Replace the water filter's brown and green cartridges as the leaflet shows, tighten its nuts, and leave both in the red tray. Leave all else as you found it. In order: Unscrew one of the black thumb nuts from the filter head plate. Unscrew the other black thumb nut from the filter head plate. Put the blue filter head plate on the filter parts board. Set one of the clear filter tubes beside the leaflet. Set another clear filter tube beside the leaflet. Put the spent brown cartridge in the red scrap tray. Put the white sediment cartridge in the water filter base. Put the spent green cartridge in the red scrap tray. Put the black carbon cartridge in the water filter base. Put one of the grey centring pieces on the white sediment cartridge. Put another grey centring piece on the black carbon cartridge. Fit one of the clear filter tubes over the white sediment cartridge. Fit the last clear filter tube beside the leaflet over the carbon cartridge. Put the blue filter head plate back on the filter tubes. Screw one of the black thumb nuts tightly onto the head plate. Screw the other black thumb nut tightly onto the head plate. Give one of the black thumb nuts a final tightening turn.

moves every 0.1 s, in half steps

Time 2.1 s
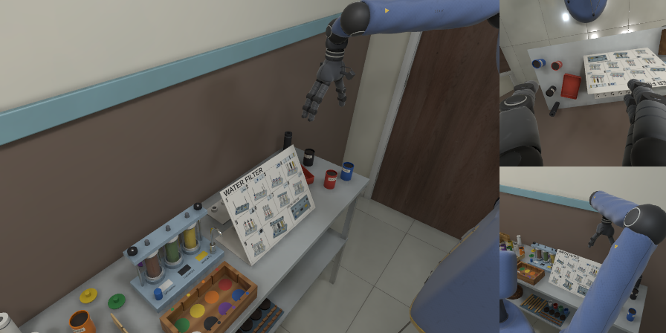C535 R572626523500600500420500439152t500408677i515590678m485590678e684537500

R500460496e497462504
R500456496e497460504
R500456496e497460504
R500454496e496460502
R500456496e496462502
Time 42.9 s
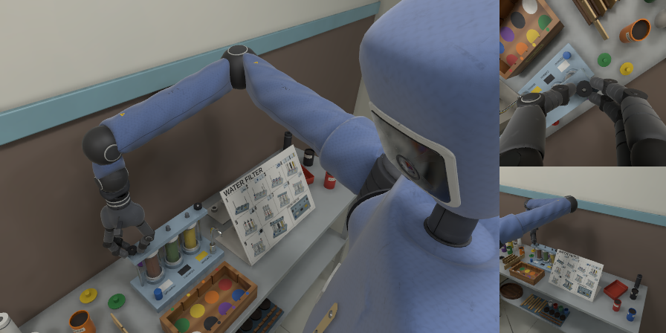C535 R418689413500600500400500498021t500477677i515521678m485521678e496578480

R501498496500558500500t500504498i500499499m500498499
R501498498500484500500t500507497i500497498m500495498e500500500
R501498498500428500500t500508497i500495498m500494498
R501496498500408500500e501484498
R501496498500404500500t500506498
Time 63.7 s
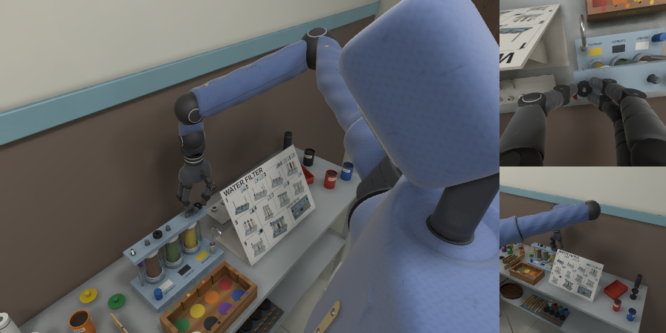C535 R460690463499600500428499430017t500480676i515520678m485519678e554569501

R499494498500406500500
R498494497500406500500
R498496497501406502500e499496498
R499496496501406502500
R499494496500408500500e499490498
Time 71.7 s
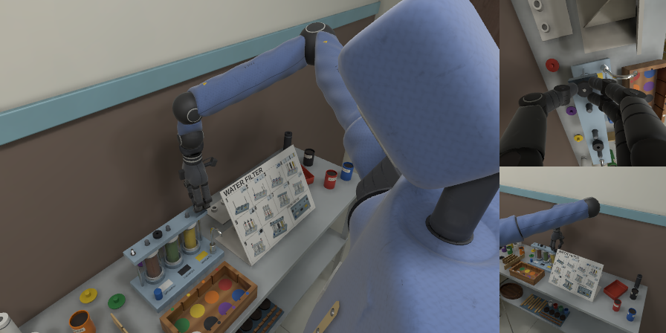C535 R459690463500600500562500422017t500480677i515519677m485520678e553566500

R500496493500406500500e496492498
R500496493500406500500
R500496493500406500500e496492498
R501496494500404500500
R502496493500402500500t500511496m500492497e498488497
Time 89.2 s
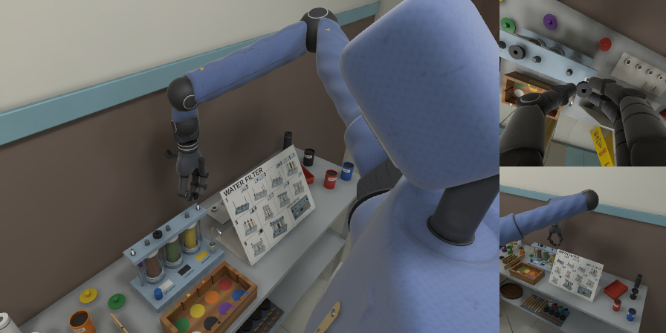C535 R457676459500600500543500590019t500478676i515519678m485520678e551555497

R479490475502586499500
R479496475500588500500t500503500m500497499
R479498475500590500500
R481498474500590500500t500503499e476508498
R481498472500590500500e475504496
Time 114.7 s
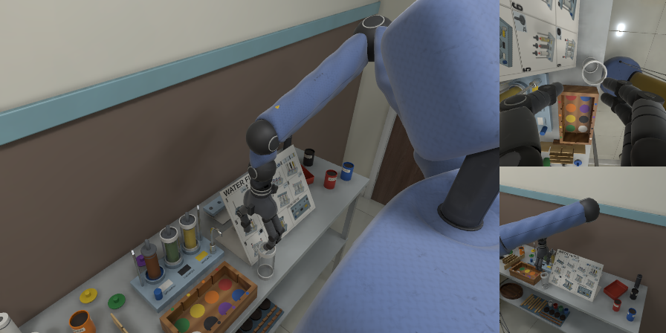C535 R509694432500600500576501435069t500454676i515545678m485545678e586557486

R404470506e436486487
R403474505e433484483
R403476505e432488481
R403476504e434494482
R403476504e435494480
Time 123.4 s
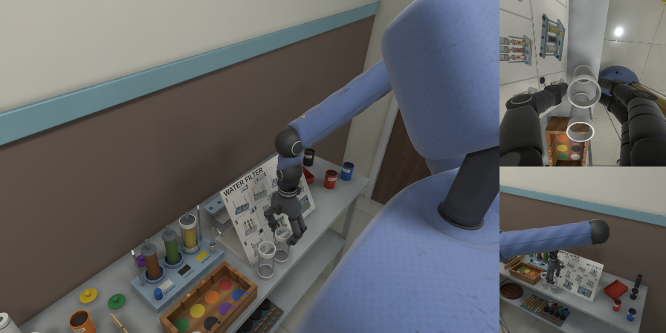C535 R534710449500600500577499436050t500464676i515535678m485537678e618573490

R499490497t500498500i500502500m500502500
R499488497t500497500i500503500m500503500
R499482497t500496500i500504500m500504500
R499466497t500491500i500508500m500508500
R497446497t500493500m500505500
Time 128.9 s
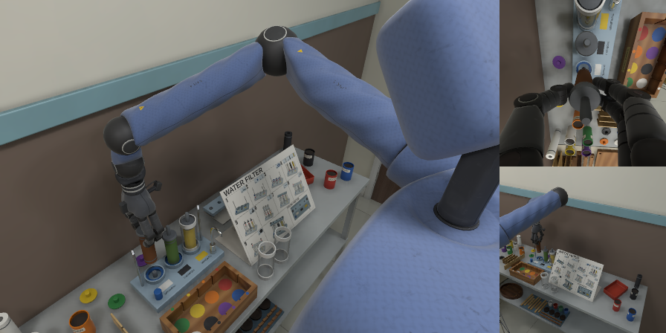C535 R425683423499600501576501435029t500474676i515526678m485527678e520560459

R497390497e514434486
R501392498t500510497i500493498m500491498
R506398507501504498500e522438489
R515406517499508497500t500509497i500494498m500492498e528422484
R529432534498512499500e541434495
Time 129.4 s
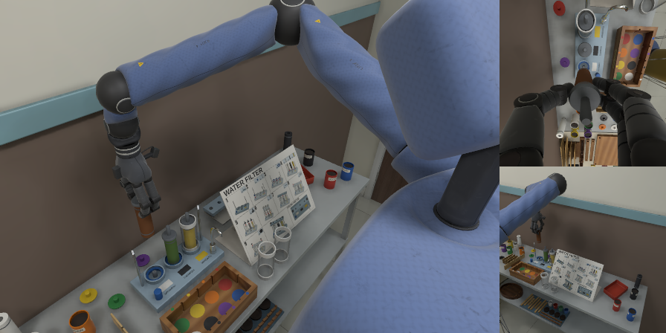C535 R427656426499600501573501432030t500474676i515526678m485527678e527540456

R544458551500518500500
R559486567500524500500
R564502576500528500500
R569512580499530497500
R567512579501530498500e565516542
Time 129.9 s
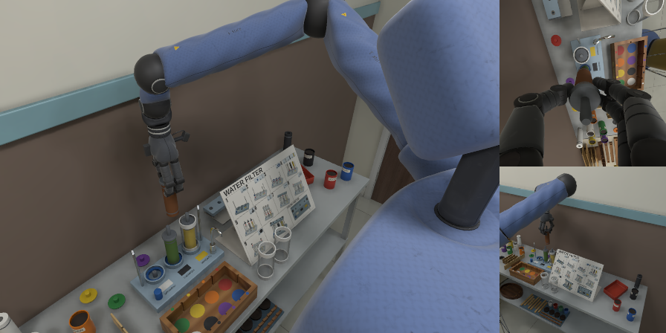C535 R444655447500600500554500416030t500474676i515526678m485527678e545537466

R566512575501530498500e566514538
R566512575501528498500e567516536
R568514578500528500500e570520535
R568512578500530500500
R569512578501530498500
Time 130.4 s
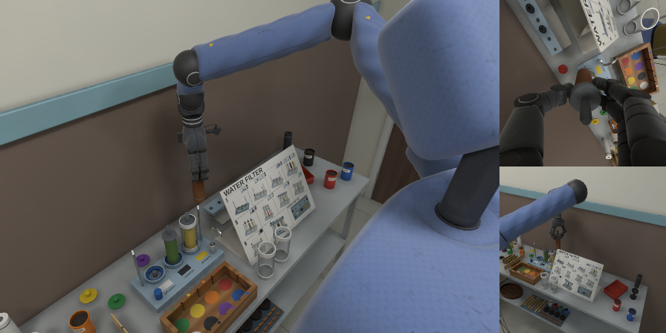C535 R463659468500600500529500404030t500474676i515526678m485527678e565541476

R567512579501528498500
R566512577503528499500e563518521
R566510577503530499500e561516519
R568510578501530498500e561518519
R568510578500530500500e560522518
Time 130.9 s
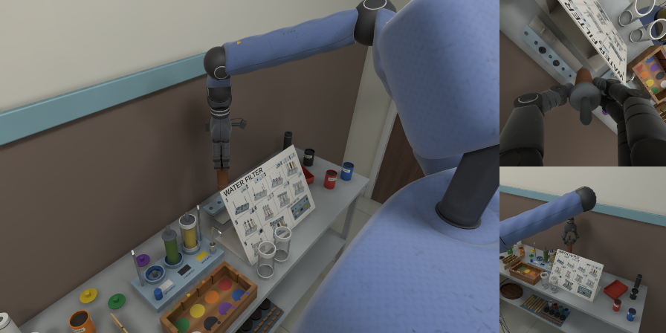C535 R482663491500600500502500400030t500474676i515526678m485527678e584546482

R567512579502528501500e559522515
R568512578503528499500e553524513
R568512578501530498500e549524512
R568512578501530498500e548522509
R568512578503528499500e544522507
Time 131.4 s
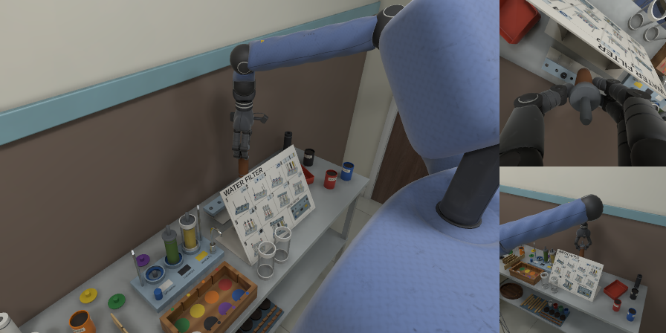C535 R500667513500600500474500403030t500474676i515526678m485527678e600551485

R566510577503528499500e544524508
R568510578500530500500e538524507
R568510578500530500500e534522506
R568512578503528499500e530524506
R566510577503528499500e524524505
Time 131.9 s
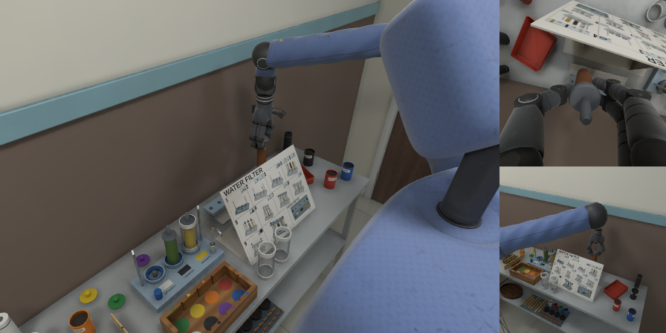C535 R519671536500600500449500414030t500474676i515526678m485527678e611556487

R566510577503530499500e519524506
R568510578503530499500e515524506
R568512578503528499500e513526505
R568512578503528499500e507526505
R568510578503530499500e500528506
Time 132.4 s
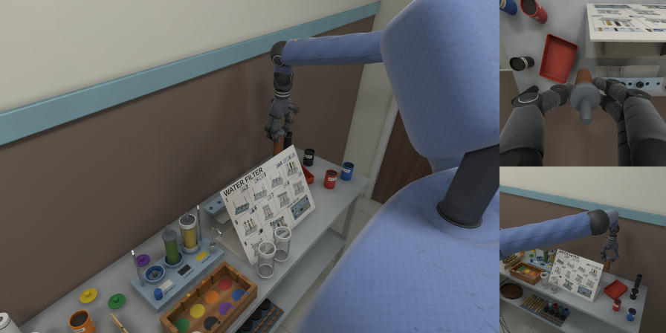C535 R538675558501600500427500432030t500474676i515526678m485527678e617562488

R568512578500530500500e492532508
R565520572500528500500e485536509
R561530568503526499500e481540509
R548554552503520499500e476550512
R531570534503514499500e478564512
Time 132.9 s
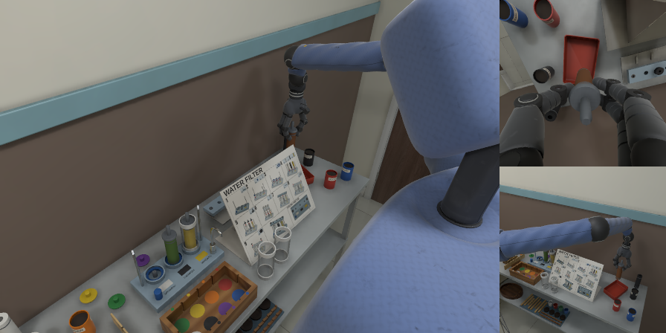C535 R554686577500600499413500450030t500474676i515526678m485527678e615570489

R515574517e483566510
R504564502
R498544495503500499500
R498524495
hold
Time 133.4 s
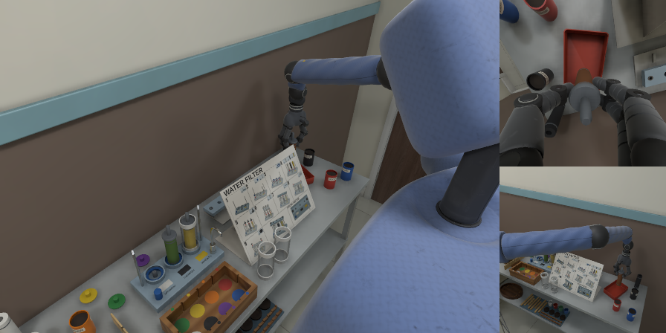C535 R555700578501600500412501452030t500474676i515526678m485527678e613581491

R500498496
hold
hold
R498518499
R499540502
R499552502501502503500
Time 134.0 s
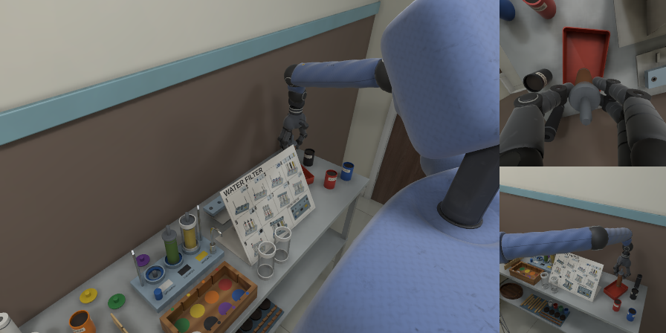C535 R555705579501600500412501452030t500474676i515526678m485527678e612584491

R499548502
R502534501
R500518500
R500506496500502500500
R500500494
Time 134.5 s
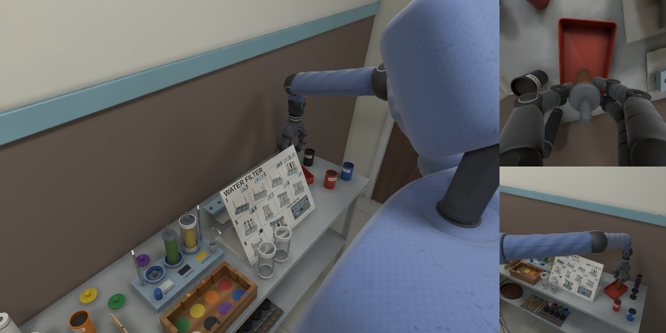C535 R554713580500600500412500453030t500474676i515526678m485527678e611590492

Rt500510497m500491498
hold
Rt500508498i500495499m500493498
R502498496t500503499i500498499m500498499
R502496496t500499500i500501500m500501500
R502494496t500498500i500502500m500502500
R500490496t500497500i500503500m500503500
R500486496t500496500i500504500m500504500
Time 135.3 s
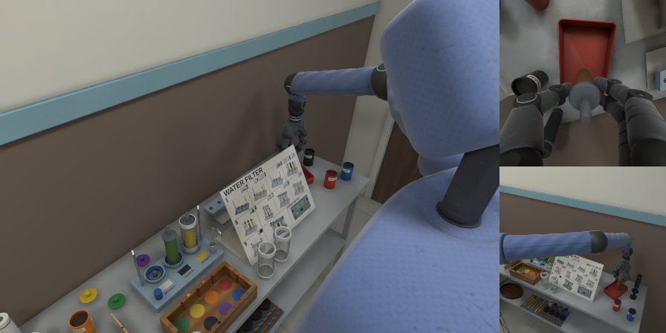C535 R554713580500600500411500454035t500471677i515529678m485530678e611590492

R500480496t500488500i500511500m500511500
R500464496m500509500
R500444496e487474499
R499420497
R500402496
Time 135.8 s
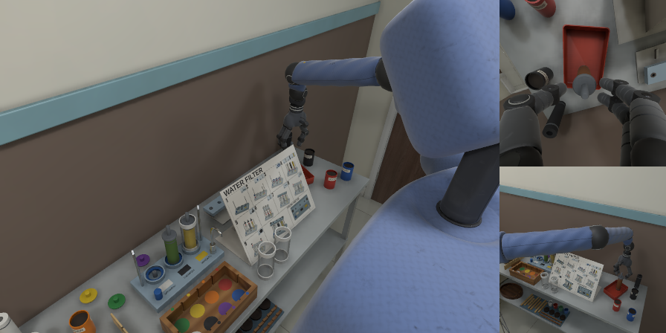C535 R555699580500600500411500454057t500460677i515539678m485539678e613582491

R496394488
R493394480
R485404463
R478416443498504499500t500502500i500498500m500497500e515456491
R468438424t500504500e522462489
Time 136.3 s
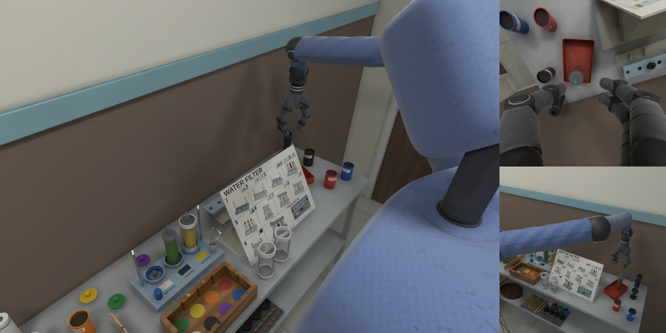C535 R551674571499600501411500455055t500461677i515538678m485538678e620567488

R464456409498504499500t500502500m500498500e518458488
R462478402498504499500t500504499i500497500m500497499e517468490
R459486399498504499500t500499500i500499500m500499500
R459492399498506499500t500499500
R459494399m500501500
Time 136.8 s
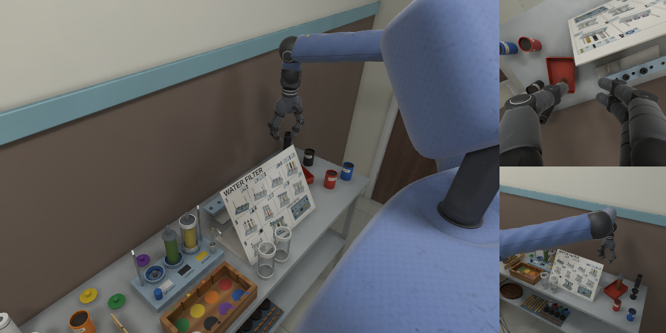C535 R541669545500600501409501459051t500462676i515536678m485536678e628560485

R459494399497504501500e505494498
R458492398497504501500e494472493
R458490398498506499500e490472494
R458490398e490488498
R459494399497504501500e491496501
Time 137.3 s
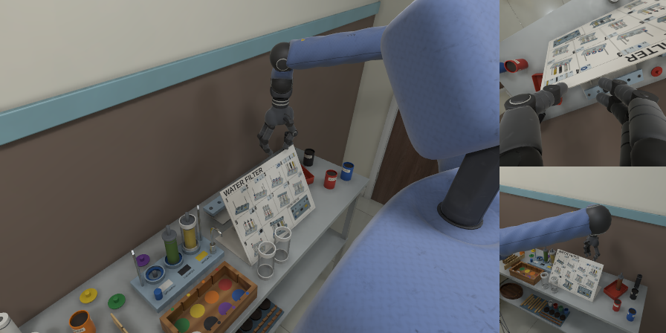C535 R530668518501600501407501462052t500462676i515536678m485536678e629554484

R461494400497506501500
R461492400
R459492399497504501500
R460492403497504501500e475496503
R463494411498504499500e469490502
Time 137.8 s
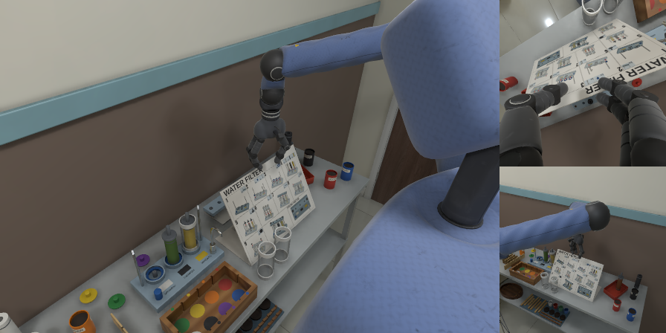C535 R519666492500600501406500467052t500462676i515536678m485537678e624552484

R471494430498504499500e468480498
R477496450e473472493
R490496472e490480494
hold
hold
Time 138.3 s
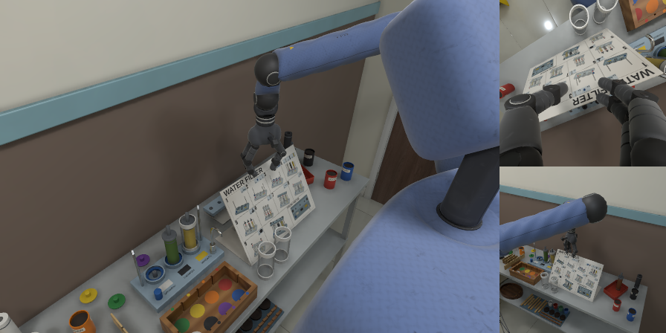C535 R516666484500600501405501468052t500462676i515536678m485537678e618546483

hold
hold
B500501506
B500502517
B500503530
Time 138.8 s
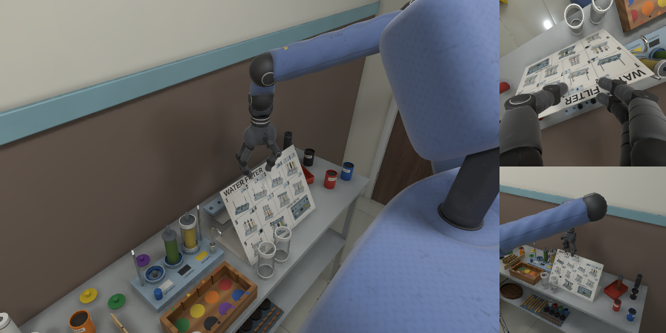C535 R509666482500600500406500465052t500462676i515536678m485537678e613546484

B501504541
B501505551
B501506560
R500496496 B501506568
B501507573
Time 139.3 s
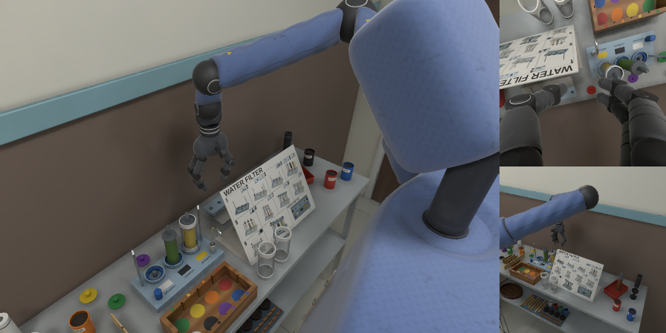C535 R473666466500600500415500447052t500462676i515536678m485537678e573546488

B500508576
B500508577
B501507575
B501507571
B501507566
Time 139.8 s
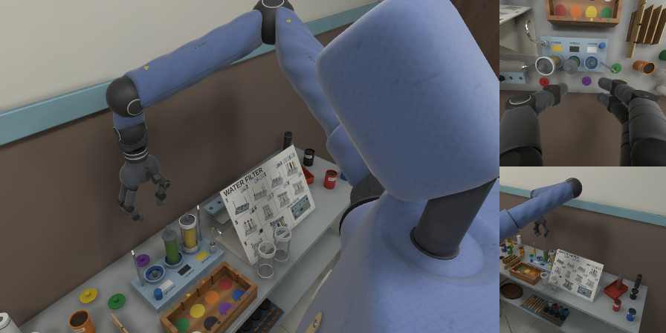C535 R425666428500600500435501424052t500462676i515536678m485537678e518546481

B501506559
B501505549
B501504538
B500503526
B500501514
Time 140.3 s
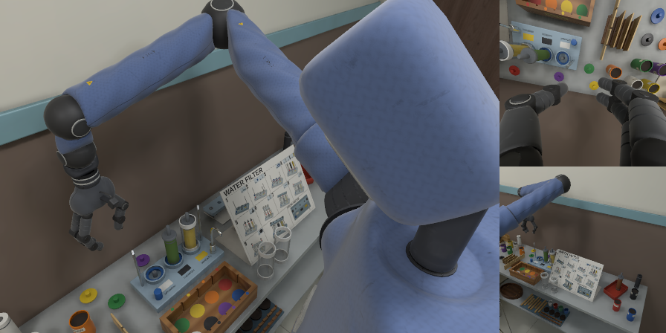C535 R406666405500600501447501415052t500462676i515536678m485537678e487546469

hold
hold
hold
hold
R496498493
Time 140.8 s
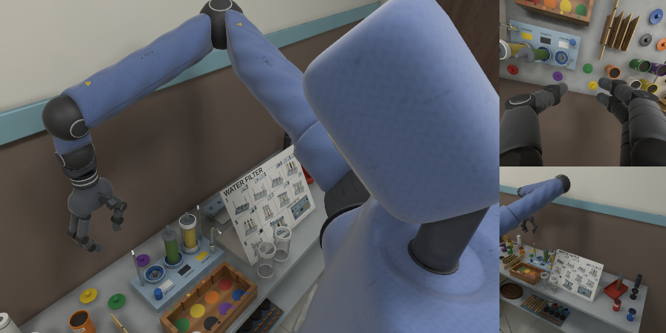C535 R406666405500600500447500415052t500462676i515536678m485537678e486546469

R481506485501502502500
R462516475502502504500
R443528465503504505500
R427534457504506507500
R418536453504506507500e426520447
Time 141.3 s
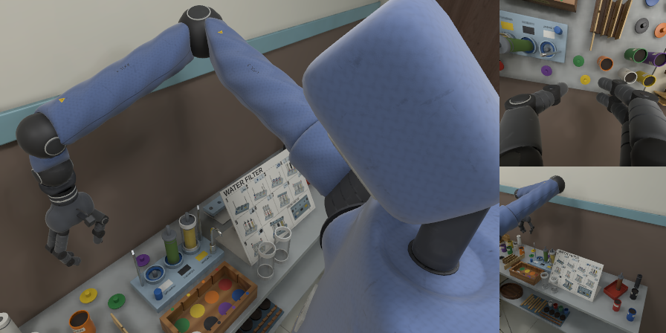C535 R391673397497600503444500417052t500462676i515536678m485537678e474549461

R417536451504504507500
R419536450505504509500
R419536451505506509500
R417536451505506509500e432528437
R417536451505504509500
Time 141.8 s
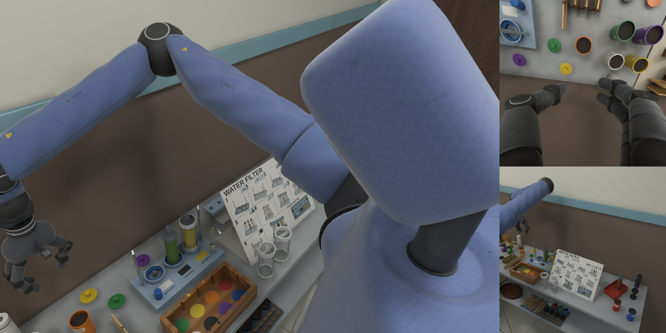C535 R368684385492599507440501420052t500462676i515536678m485537678e454555444

R417538451505504509500
R417538451506506511500
R418536453506506511500
R421534454505506509500e446536425
R434528461504504507500
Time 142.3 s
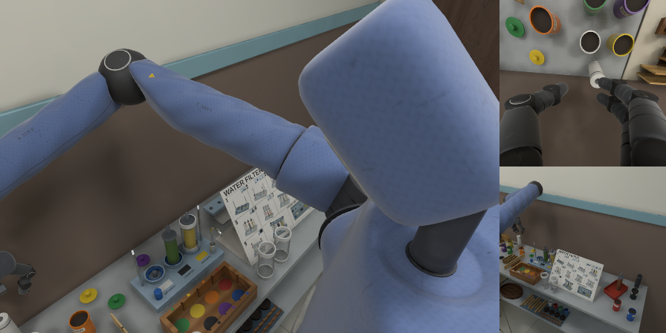C535 R345695373487598512436501423052t500462676i515536678m485537678e437565424

R448522467504502507500
R465514478503502505500
R480506488
R492502493502500504500
hold
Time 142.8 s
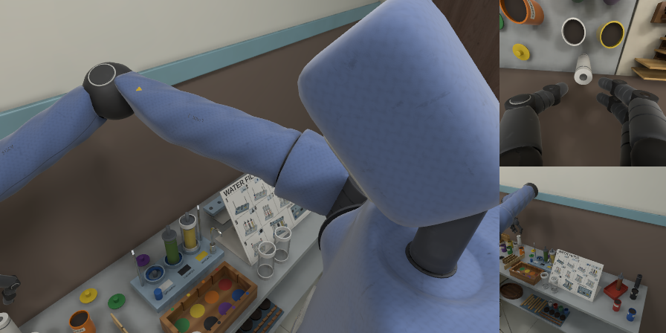C535 R338698369485598514435500424052t500462676i515536678m485537678e432569415

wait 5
R501496497
R500496496
hold
R503498496
hold
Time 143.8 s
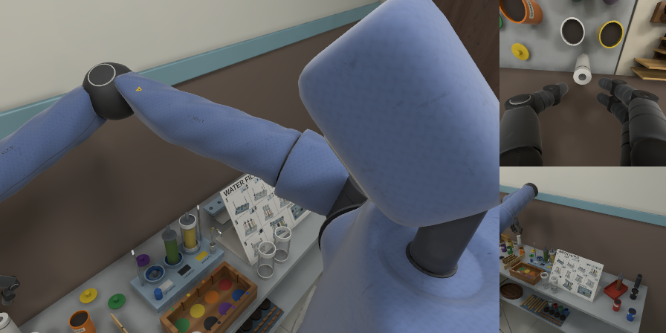C535 R338698369484598514435500424052t500462676i515536678m485537678e432569415

R504500498
R504516500
R506536499t500503500i500497500m500497500
R506552499i500498500m500498500
R504554498i500498500m500497500e492538493
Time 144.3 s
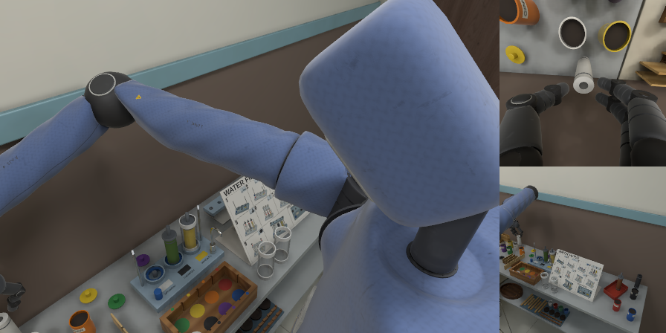C535 R339707369485598514435500424048t500464676i515534678m485535678e431574415

R504546498t500504500i500497500m500497500
R503530496t500503500
R503516496t500505500i500496500m500496500
R503506496t500505500i500496500m500496500
Rt500505500i500496500m500496500
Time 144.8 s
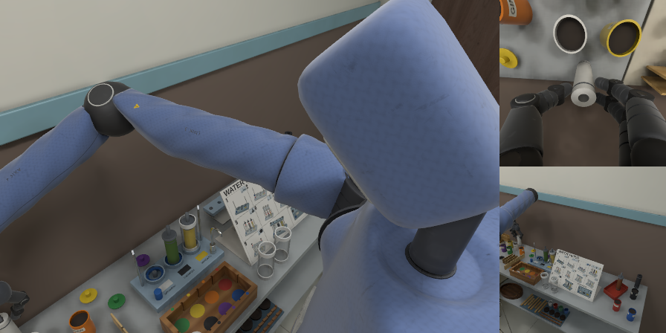C535 R339714369484598514435500424036t500471676i515530678m485530678e430579414

R502498499t500504500i500496500m500496500
Ri500496500m500496500
Ri500499500m500499500
R501494497t500506498i500497499m500497499
R503472496t500511496i500494498m500494498
R503444496t500511496i500493498m500492498
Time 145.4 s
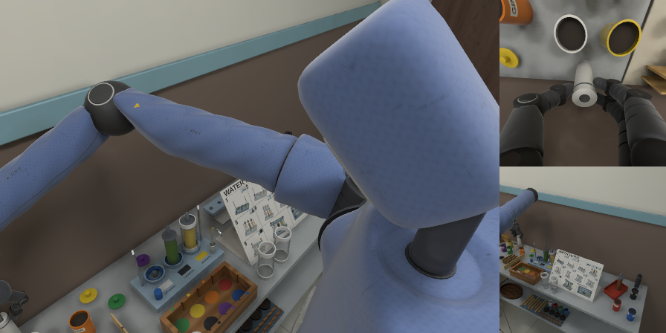C535 R339712369484598514435500424030t500474676i515526678m485528678e430578415

R501416497t500511497i500492498m500491498e509454504
R502398499t500506499i500495499m500493499e511444503
R507392501500498500500t500507498i500494499m500492498e515440508
R515396508499492498500t500509497i500493498e523440517
R535406520499482498500t500511496m500491497e537438539
